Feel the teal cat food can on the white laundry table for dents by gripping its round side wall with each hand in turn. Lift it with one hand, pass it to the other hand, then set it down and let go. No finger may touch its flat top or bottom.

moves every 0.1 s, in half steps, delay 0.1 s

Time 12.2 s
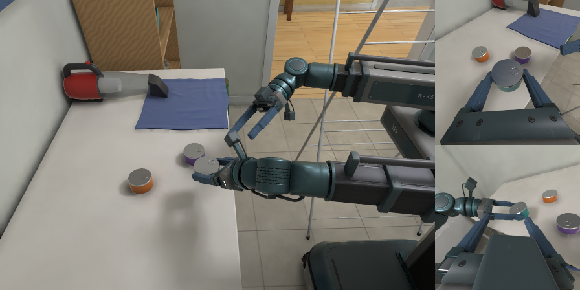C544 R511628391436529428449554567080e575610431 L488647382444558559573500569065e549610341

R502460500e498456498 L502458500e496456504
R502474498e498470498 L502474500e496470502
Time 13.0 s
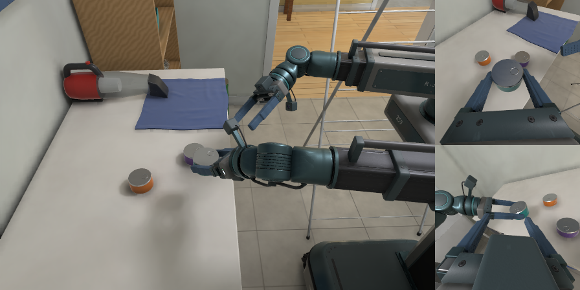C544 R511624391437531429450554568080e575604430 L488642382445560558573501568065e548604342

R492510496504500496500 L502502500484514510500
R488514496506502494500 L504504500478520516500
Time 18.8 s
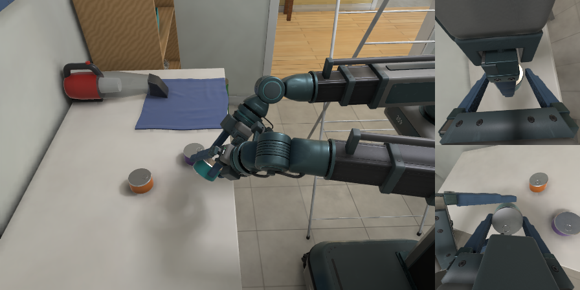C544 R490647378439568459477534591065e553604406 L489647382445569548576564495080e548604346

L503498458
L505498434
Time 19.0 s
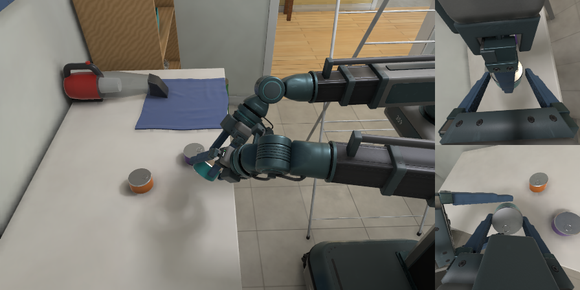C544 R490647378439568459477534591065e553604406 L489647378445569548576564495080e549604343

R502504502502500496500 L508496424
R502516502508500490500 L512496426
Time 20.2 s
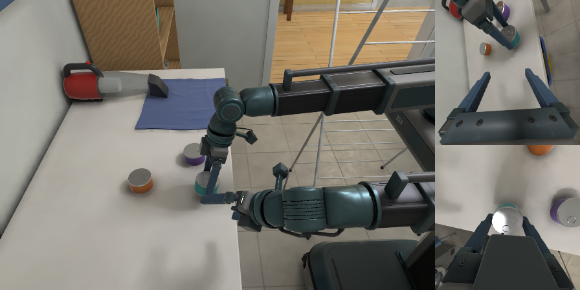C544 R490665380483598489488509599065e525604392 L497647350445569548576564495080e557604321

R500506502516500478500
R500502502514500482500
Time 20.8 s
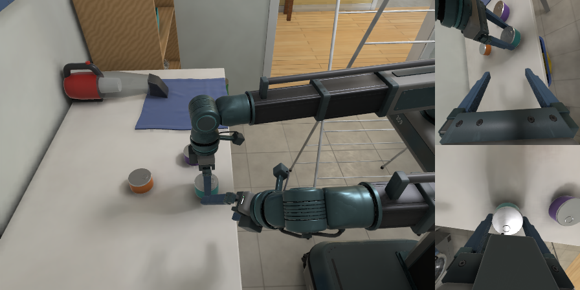C544 R489667380500600500489500599065e514604386 L497647350445569548577564495080e557604321

R502498502500500500500
hold
hold
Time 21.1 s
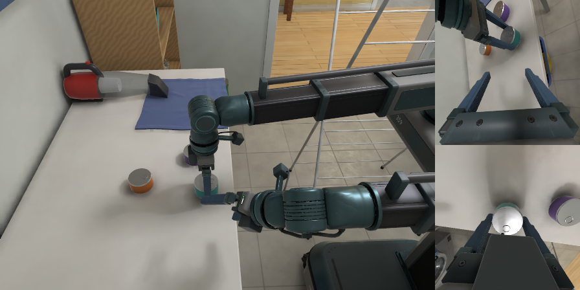C544 R489667381500600500489500599065e514604386 L497647350445569548576564495080e557604321

R502496500
hold
hold
L502496502
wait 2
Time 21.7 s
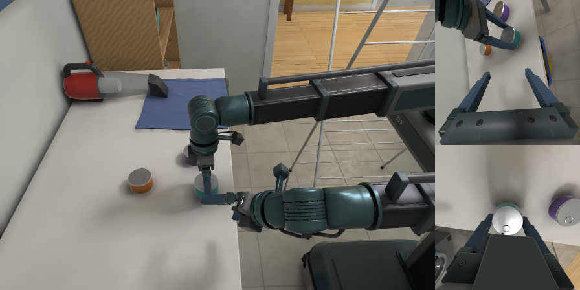C544 R489667381500600500489500599065e514604386 L497647350445569548576564495080e557604321

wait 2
R502498500 L502498500
R502500500 L502500500
R502502500 L502502500
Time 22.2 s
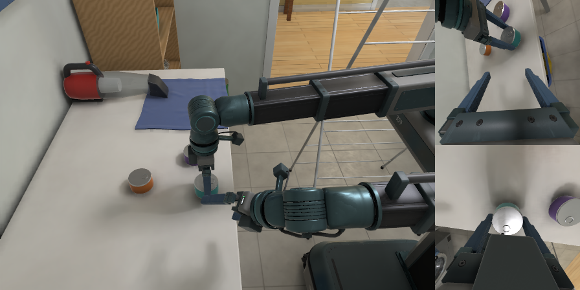C544 R489667381500600500489500599065e514604386 L497647350445569548576564495080e557604321

R502504500 L502504500
R502506500 L502506500
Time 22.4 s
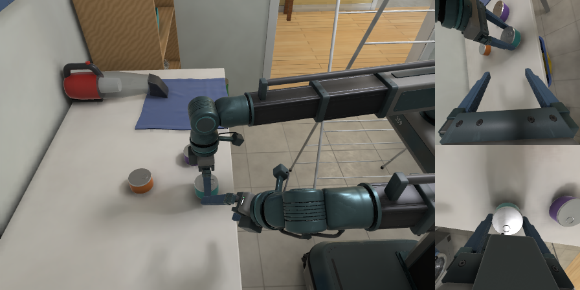C544 R489668381500600500489500599065e514605386 L497648350445569548576564495080e557605321

R502506500 L502506500
R500506500 L502506500
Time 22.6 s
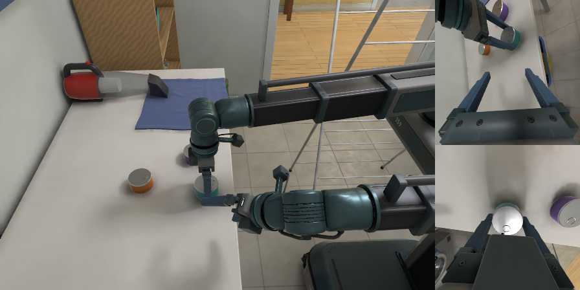C544 R489669381500600500489500599065e514606386 L497649350445569548576564495080e557606321

R500504500 L502504500
R502504500 L500504500
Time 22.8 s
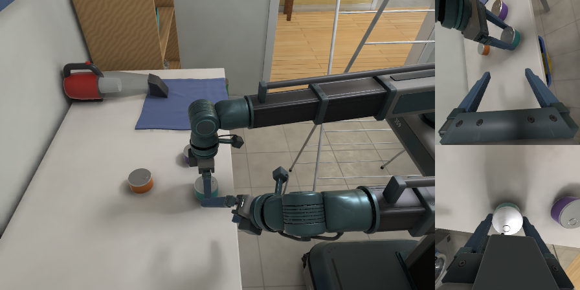C544 R489670381500600500489500599065e514607386 L497650350445569548576564495080e557607321

R502504500 L502504500
R502502500 L502502500
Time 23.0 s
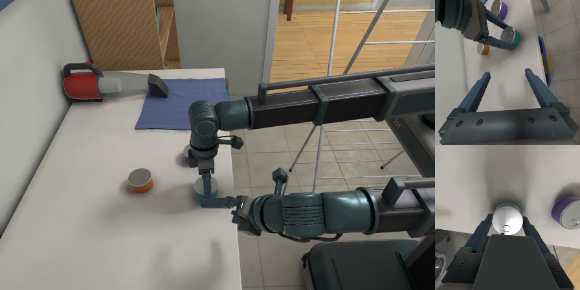C544 R489671380500600500489500599065e514608386 L497651350445569548576564495080e557608321

R502500502 L502500502
R502496500 L502496500
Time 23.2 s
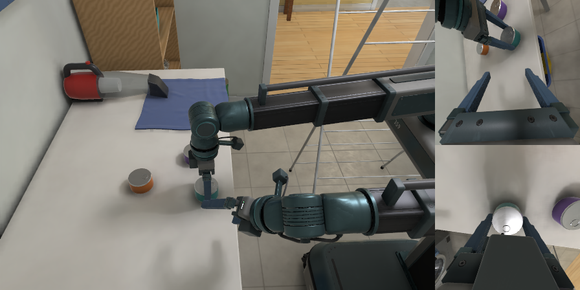C544 R489671380499600500489500599065e514608386 L497651350445569548576564495080e557608321

L502496500
hold
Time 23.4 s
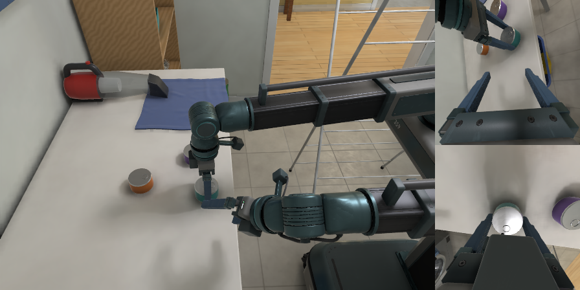C544 R489671380500600500489500599065e514608386 L497651350445569548576564495080e557608321

hold
hold
R500498500500500500515
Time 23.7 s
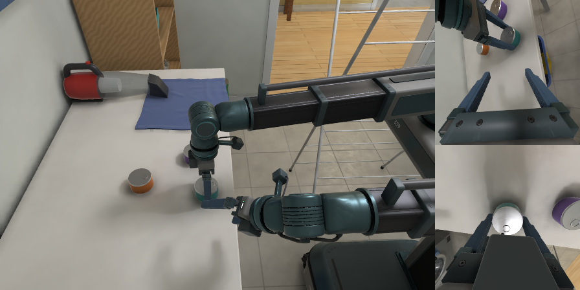C544 R489671380500600500489500599065e514608386 L497651350445569548576564495080e557608321

hold
hold
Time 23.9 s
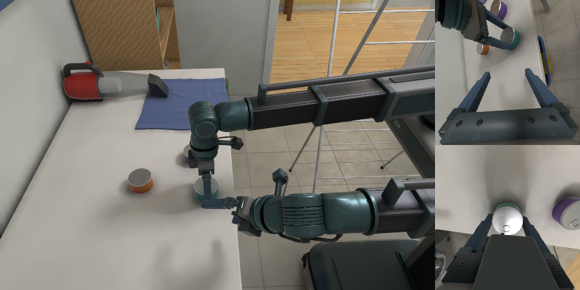C544 R489671380500600500489500599065e514608386 L497651350445569548576564495080e557608321

hold
hold
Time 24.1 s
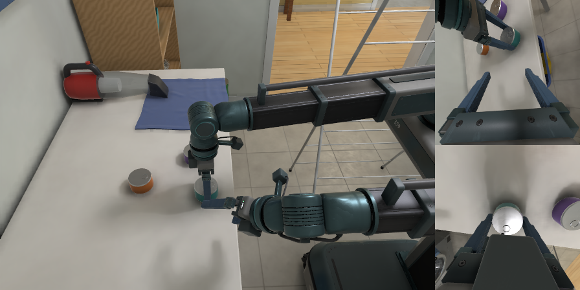C544 R489671380500600500489500599079e514608386 L497651350445569548576564495080e557608321

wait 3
R502496502 L502496500
R502486502e500490500 L502486500e500490500
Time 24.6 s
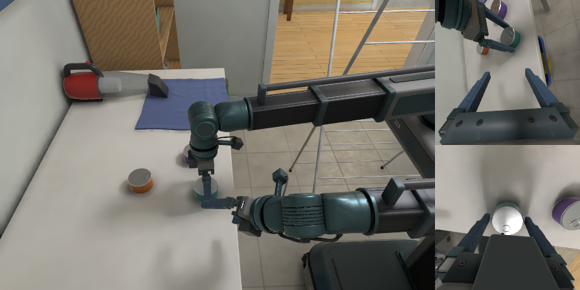C544 R489671380500600500489500599080e514608386 L497651350445569548576564495080e557608321

R502470500e500474500 L502470500e498474500
R502454500e500460500 L502454500e500460500
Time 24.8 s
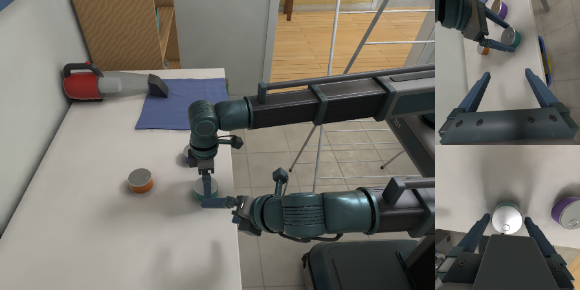C544 R489668381500600500489500599080e514605386 L497648350445569548576564495080e557605321

R502444500e500456500 L502444500e502456498
R502438500e500454500 L502438500e504454496
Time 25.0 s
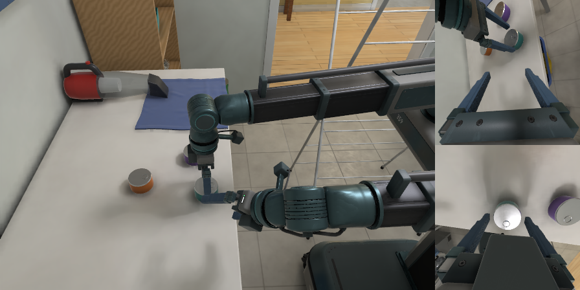C544 R489663381500600500489500599080e514600386 L497643350445568548576565495080e557600321

R502440500e500456500 L502442502e502456498
R502438500e500456500 L502444502e500456500
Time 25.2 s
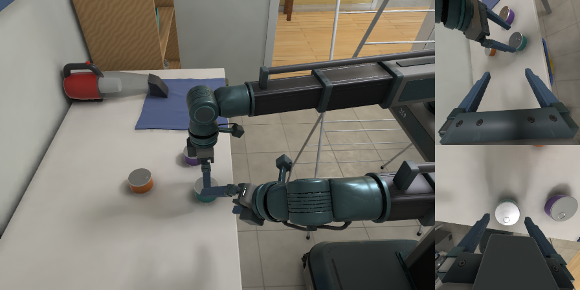C544 R489658380500600500489500599080e514595386 L497638350444567549576565496080e558595321

R502440500e500456500 L500446502e500456500
R502440500e500456500 L502446500e500456498
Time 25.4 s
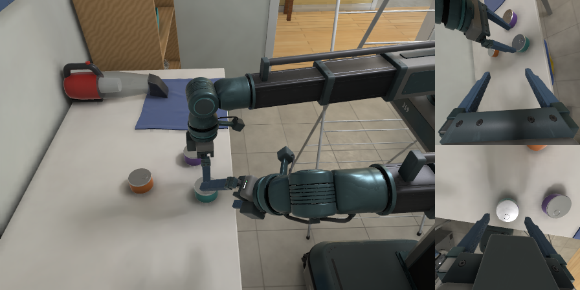C544 R489653380500600500489500599080e514590386 L497633350444567549576565496080e558590321

R502444500e500456500 L502452500e498456500
R502458500e500462500 L502464500e494462502
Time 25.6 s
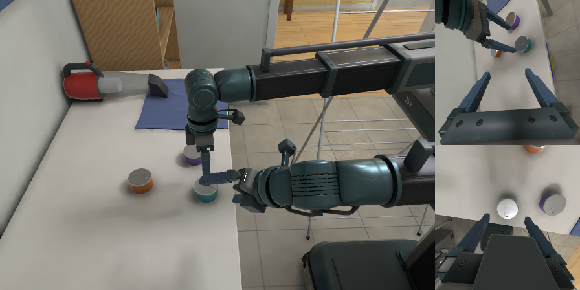C544 R489648380500600500489500599080e514585386 L497628350445568548576565496080e558585321

hold
hold
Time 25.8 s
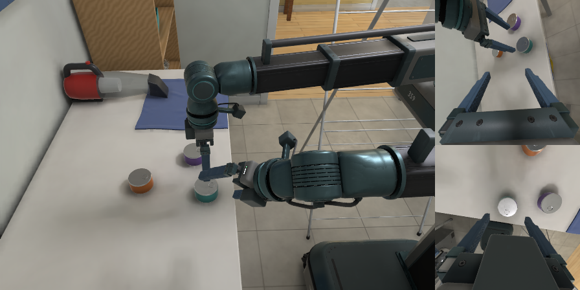C544 R489645380500600500489500599080e514582386 L497626350445569548576564495080e557582321

hold
hold
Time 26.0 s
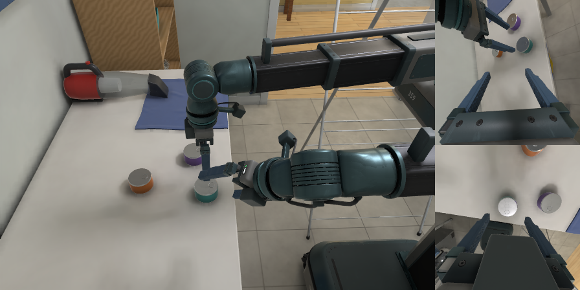C544 R489646380500600500489500599080e514583386 L497626350445569548576564495080e557583321

hold
hold
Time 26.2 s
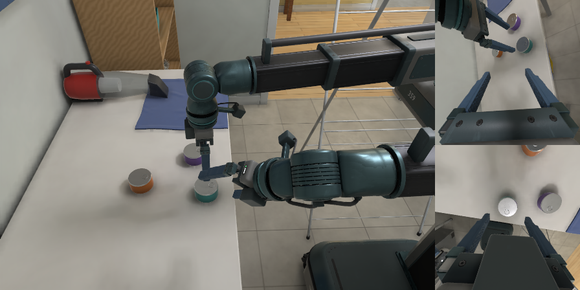C544 R489646380500600500489500599080e514583386 L497626350445569548576564495080e557583321

hold
hold
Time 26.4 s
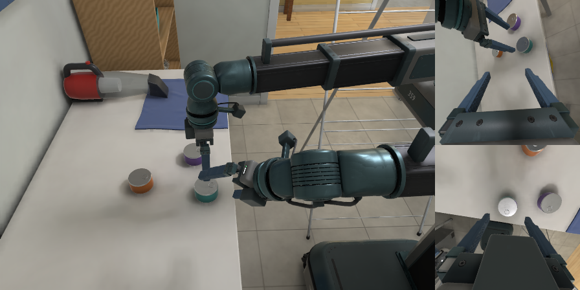C544 R489646380500600500489500599080e514583386 L497626350445569548576564495080e557583321

hold
hold
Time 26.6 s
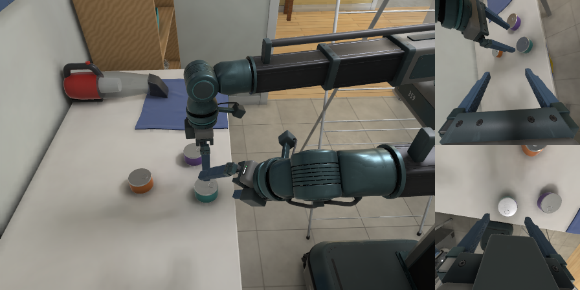C544 R489646380500600500489500599080e514583386 L497626350445569548576564495080e557583321

hold
hold
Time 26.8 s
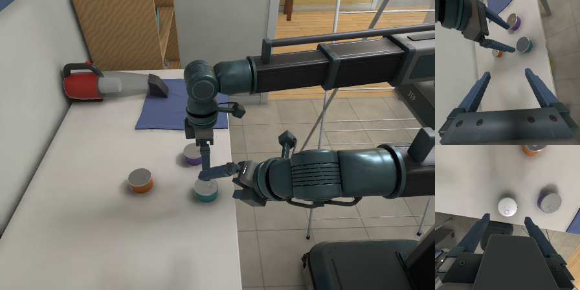C544 R489646380500600500489500599080e514583386 L497626350445569548576564495080e557583321

done
